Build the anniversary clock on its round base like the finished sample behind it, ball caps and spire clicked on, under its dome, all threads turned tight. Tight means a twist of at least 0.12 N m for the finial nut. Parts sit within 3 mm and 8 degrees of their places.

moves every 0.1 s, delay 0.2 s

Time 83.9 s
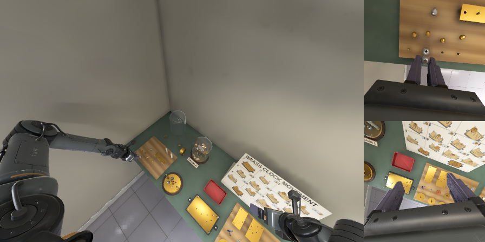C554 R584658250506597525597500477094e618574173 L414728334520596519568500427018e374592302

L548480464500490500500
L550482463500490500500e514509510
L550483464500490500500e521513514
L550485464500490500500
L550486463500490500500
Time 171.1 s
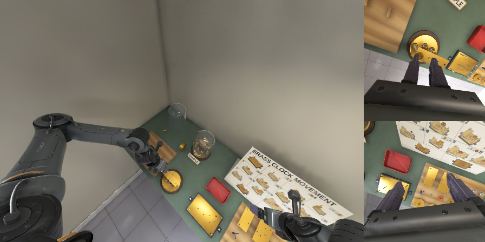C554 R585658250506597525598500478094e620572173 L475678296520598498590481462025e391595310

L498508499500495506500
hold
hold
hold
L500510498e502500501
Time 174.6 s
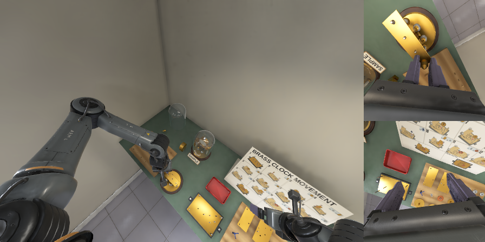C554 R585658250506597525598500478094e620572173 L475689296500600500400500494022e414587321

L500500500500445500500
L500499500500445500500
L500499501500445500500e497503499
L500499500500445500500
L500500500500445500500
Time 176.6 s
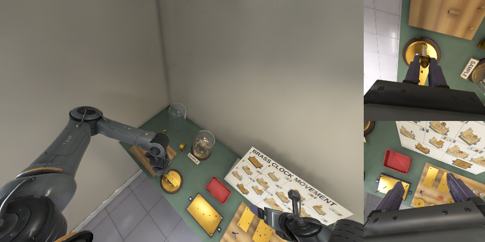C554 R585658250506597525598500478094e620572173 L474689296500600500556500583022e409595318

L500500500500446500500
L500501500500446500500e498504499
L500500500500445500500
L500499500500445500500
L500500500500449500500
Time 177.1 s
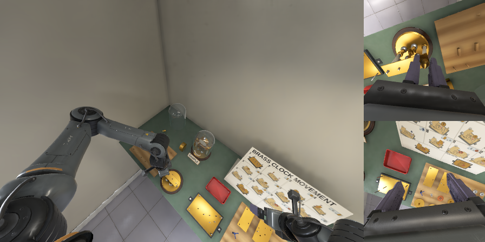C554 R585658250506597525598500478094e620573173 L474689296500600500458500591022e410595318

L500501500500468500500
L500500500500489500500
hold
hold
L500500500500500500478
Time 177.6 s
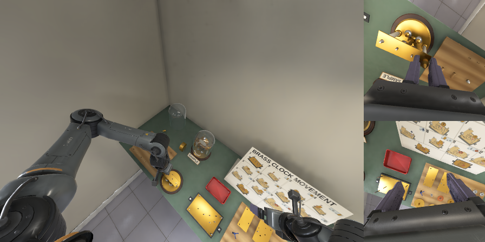C554 R585658250506597525598500478094e620572173 L475689296500600500409500542022e409597317

hold
hold
hold
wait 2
L500500500500504500500
L500500500500523500500e501495502
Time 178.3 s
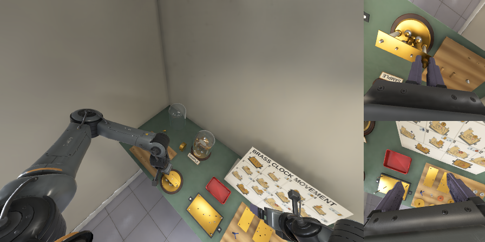C554 R585658250506597525598500478094e620572173 L474689296500600500409500542016e409597317

L500501500500544500500
L500501499500553500500
L500501499500555500500
L500502499500556500500e503494503
L500502499500555500500
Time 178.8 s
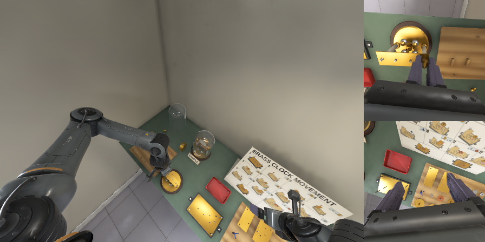C554 R585658250506597525598500478094e620573173 L474689296500600501444499583015e409596318

L500502499500555500500
L500502499500555500500
L500502499500556501500
L500502499500556501500e505494503
L500502499500555500500
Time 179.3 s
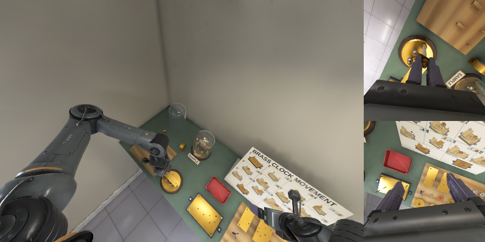C554 R585657250506597526598500478094e620572173 L474689296500600500544499590015e410593319

L500502499500555500500
L500502499500555500500
L500502499500556500500e506492503
L500502499500556500500
L500502499500555500500
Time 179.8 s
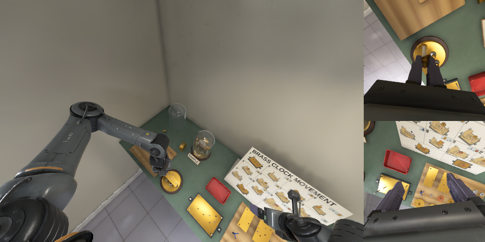C554 R585658250506597526598500478094e620573173 L474689296500600500600500507015e411591320

L500502499500555500500
L500502499500555501500
L500502499500555501500
L500502499500556500500e505493502
L501502499500556500500
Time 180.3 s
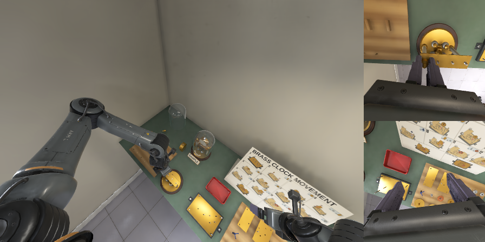C554 R585658250506597526598500478094e620572173 L474689296500600500556500417015e414587321

L500502499500556500500
L500502499500555500500
L500502499500555500500e506493502
L500501499500556500500
L500501499500555501500
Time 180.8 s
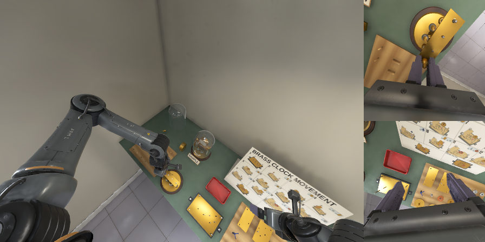C554 R585658250506597526598500478094e620573173 L474689296500600500456501410015e415584322

L501501499500555501500
L501501499500552500510
L500501499500532500507
L500501499500511500500
L500501499499502500500
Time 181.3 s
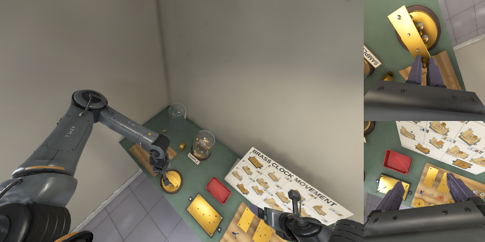C554 R585657250506597526598500478094e620572173 L474689296500600501400500491015e418580323

L500501500
hold
L500500501500496500500
L500500500500476500500e500500500
L500499500500456500500
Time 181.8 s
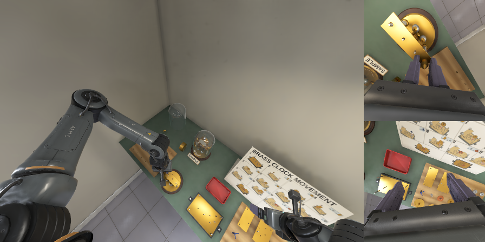C554 R585657250506597525598500478094e620572173 L475689296500600500400500502022e418580323

L500499500500447500500
L500500500500445500500
L501499500500444500500
L500499500500444500500e497505498
L500500500500445500500
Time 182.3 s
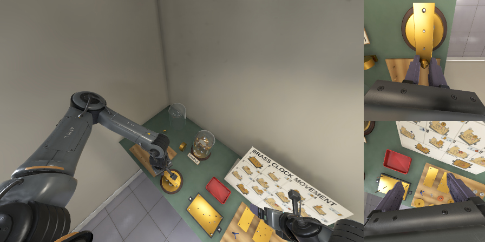C554 R585657250506597525598500478094e620572173 L475689296500600500426500432022e416582322

L500500500500445500500
L500500500500444500500
L500500500500445500500e497504499
L500500500500445500500
L500500500500444500500
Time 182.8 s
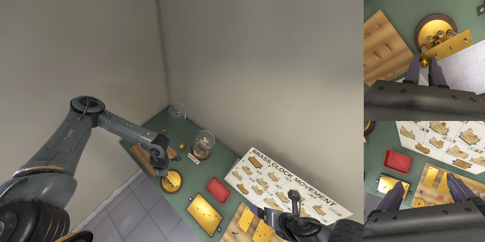C554 R585658250506597525598500478094e620572173 L475689296500600500522500403022e414586321

L500500500500445500500
L500500500500445500500e499503499
L500500500500444500500
L500500500500444500500
L500500500500445500500
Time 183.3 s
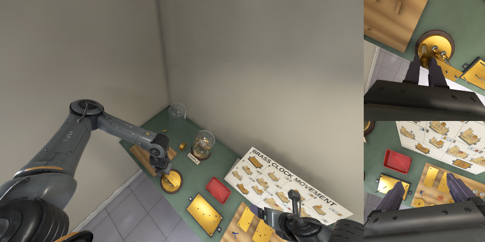C554 R585658250506597525598500478094e620572173 L475689296500600500595500470022e412589320

L500500500500445500500
L500500500500445500500
L500500500500445500500e500503499
L500500500500445500500
L500500500500444500500
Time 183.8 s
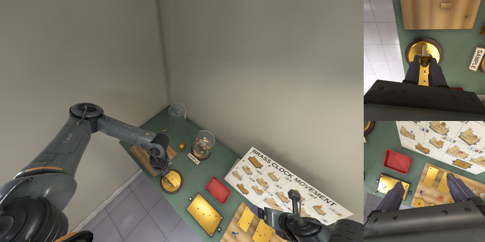C554 R585657250506597525598500478094e620572173 L475689296500600500573499568022e411592319

L500501500499444500500
L500500500500445500500e498503499
L500500500500445500500
L500500500500445500500
L500500500500445500500
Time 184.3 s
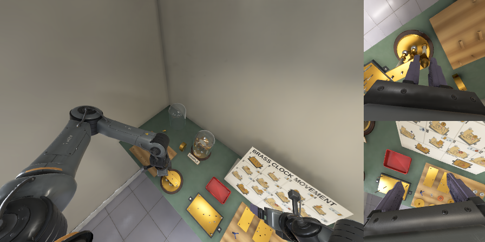C554 R585657250506597525598500478094e620572173 L475689296500600500488500599022e410595318

L500500500500448500500e498502499
L500500500500468500500
L500500500500489500500
hold
L500500500
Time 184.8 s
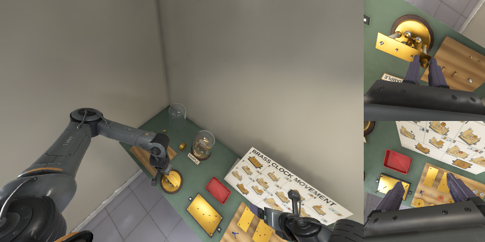C554 R585658250506597525598500478094e620572173 L474689296500600500410500543022e409597317

L500500500500500500477
hold
L500500500
hold
hold
hold
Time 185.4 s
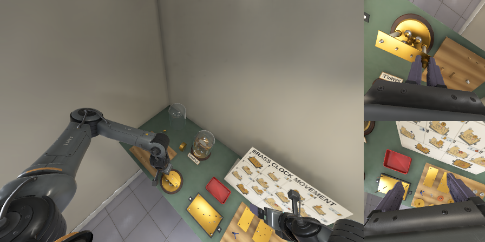C554 R585658250506597525598500478094e620572173 L474689296500600500409500542016e409597317

L501500500500504500500
L501500500500523500500
L501500500500544500500
L501501500500554500500
L501501500500555500500e502494503
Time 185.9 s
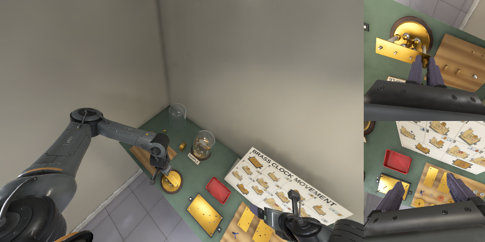C554 R585658250506597525598500478094e620572173 L474689296500600500422500562016e409597317

L501501500500555500500
L501502500500556500500
L501502500500556500500
L501502499500555500500e504494503
L501502499500555500500
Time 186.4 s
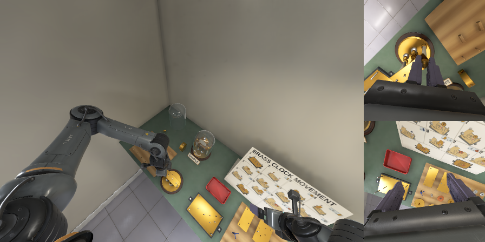C554 R585658250506597526598500478094e620572173 L474689296500600500515500599016e410594318

L501502499500555500500
L501502499500556500500
L501502499500556500500
L501502499500555500500e505493503
L501501499500555500500
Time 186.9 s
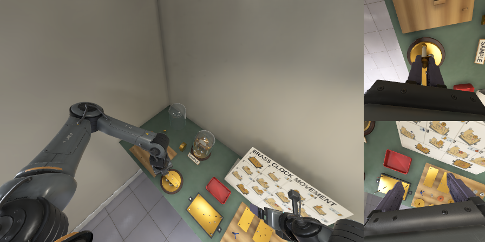C554 R585658250506597526598500478094e620572173 L474689296500600500589500546016e411591319

L500501499500556500500
L500501499500556500500
L500501499500556500500
L500501499500556500500e507493502
L500501499500555500500
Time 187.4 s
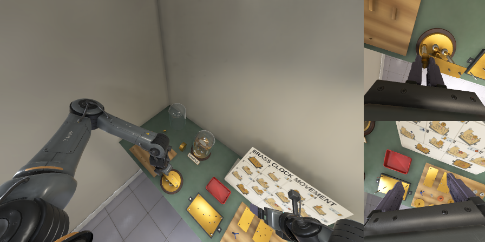C554 R585657250506597526598500478094e620572173 L475689296500600500578500438016e413588321

L500501499500555500500
L500501499500555500500
L500501499500556500500e506493502
L500501500500556500500
L500501500500555500500
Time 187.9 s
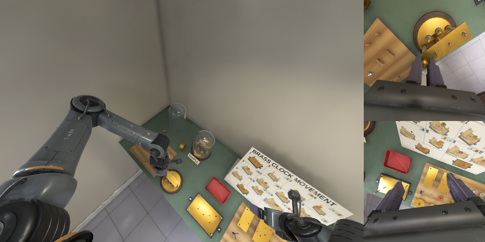C554 R585658250506597526598500478094e620572173 L475689296500600500486500401016e415585322

L500501500500555500500
L500501500500555500500e506493502
L500501500500555500500
L500501500500552500510
L500501500500532500507
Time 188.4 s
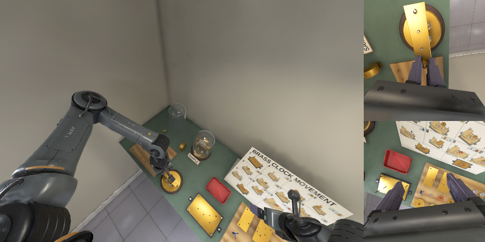C554 R585658250506597525598500478094e620573173 L475689296500600500407500463016e418581323

L500501500500511500500
hold
hold
hold
L501500500500496500500
